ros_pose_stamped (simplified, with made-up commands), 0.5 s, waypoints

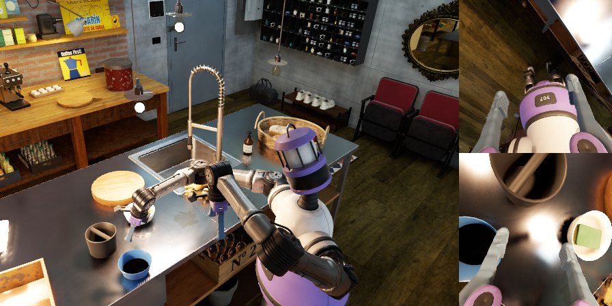R 648 -307 109, 24 -29 -93, -42 -89 17, 90. L 377 -2 342, 0 0 -100, 0 -100 0, 100. Camera 650 917 1190, -27 -82 -51, -96 28 5
right_pose: {position: {x: 0.6485, y: -0.3075, z: 0.1091}, orientation: {x: 0.961, y: -0.200, z: 0.150, w: 0.119}}
right_gripper: {position: 0.0895}
left_pose: {position: {x: 0.3772, y: -0.0021, z: 0.3416}, orientation: {x: 1.000, y: 0.001, z: 0.000, w: 0.001}}
left_gripper: {position: 0.1000}

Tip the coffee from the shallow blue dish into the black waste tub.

right_pose: {position: {x: 0.6845, y: -0.1200, z: 0.0989}, orientation: {x: 0.903, y: -0.177, z: 0.307, w: 0.242}}
left_pose: {position: {x: 0.3771, y: -0.0024, z: 0.3414}, orientation: {x: 1.000, y: 0.001, z: 0.000, w: 0.001}}
